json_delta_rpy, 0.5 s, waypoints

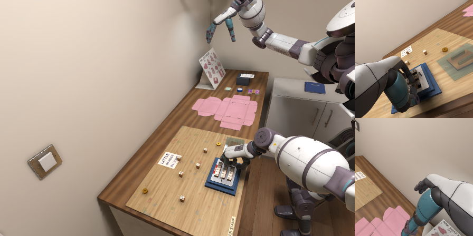R 620 -311 1375, 0 0 -100, 100 0 0, 119, tips 21 -14 152, 30 130 154, 6 130 155. L 547 264 916, 1 -1 -100, -98 18 -1, 6, tips 24 -39 133, 27 -76 136, 9 -56 79. Base. Camera 642 915 1644, 19 -81 -56, -98 -18 -8

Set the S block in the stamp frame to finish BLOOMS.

{"right": {"position": {"x": -0.5, "y": 0.0, "z": 0.4}, "rotation": {"roll": 0.0, "pitch": 0.1, "yaw": -0.1}}, "left": {"position": {"x": 102.1, "y": -21.9, "z": 19.4}, "rotation": {"roll": 0.0, "pitch": -0.1, "yaw": 0.1}, "grip": 0.08, "thumb": {"thumb_x": 0.0, "thumb_y": 1.0, "thumb_z": 0.0}, "index": {"index_x": -1.0, "index_y": -3.0, "index_z": -1.0}, "middle": {"middle_x": 0.0, "middle_y": 0.8, "middle_z": 10.9}}}
